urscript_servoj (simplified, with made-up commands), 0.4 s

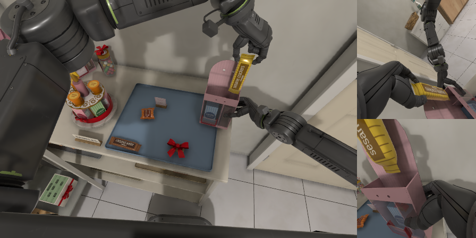R joints 23 59 -48 113 35 -23 94, 509 -152 134, 17 82 -54, 97 -24 -6, 42, tips 12 11 105, 17 66 105, 4 66 106, -11 66 102, -23 61 92. L joints 98 7 -83 77 108 -61 -41, 500 -149 350, 22 -7 -97, 26 97 -1, 18, tips 12 -18 104, 12 -59 105, 5 -37 59, -8 -35 52, -18 -33 47. Torso joints 772. Base. Head 3 56. Camera 125 2 629, 56 3 -83, 6 -100 0
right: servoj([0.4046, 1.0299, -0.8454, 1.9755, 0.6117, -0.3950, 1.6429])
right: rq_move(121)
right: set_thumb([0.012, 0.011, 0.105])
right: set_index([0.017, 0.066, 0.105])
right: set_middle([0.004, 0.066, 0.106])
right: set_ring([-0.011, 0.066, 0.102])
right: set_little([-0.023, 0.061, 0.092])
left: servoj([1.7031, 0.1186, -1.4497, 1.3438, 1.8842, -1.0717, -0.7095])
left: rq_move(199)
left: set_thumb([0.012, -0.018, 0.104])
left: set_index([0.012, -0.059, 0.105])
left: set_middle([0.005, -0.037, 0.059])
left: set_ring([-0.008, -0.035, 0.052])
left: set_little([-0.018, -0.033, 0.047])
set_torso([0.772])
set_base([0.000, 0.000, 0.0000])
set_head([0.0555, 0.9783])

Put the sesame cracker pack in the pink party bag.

right: servoj([0.4040, 1.0309, -0.8449, 1.9755, 0.6125, -0.3919, 1.6435])
right: rq_move(168)
right: set_thumb([0.014, 0.042, 0.097])
right: set_index([0.017, 0.049, 0.102])
right: set_middle([0.004, 0.056, 0.103])
right: set_ring([-0.010, 0.062, 0.101])
right: set_little([-0.022, 0.061, 0.092])
left: servoj([1.6703, 0.1467, -1.4993, 1.4204, 1.7744, -0.9633, -0.6446])
left: rq_move(247)
left: set_thumb([0.013, -0.021, 0.105])
left: set_index([0.013, -0.057, 0.105])
set_base([0.000, 0.000, 0.0001])
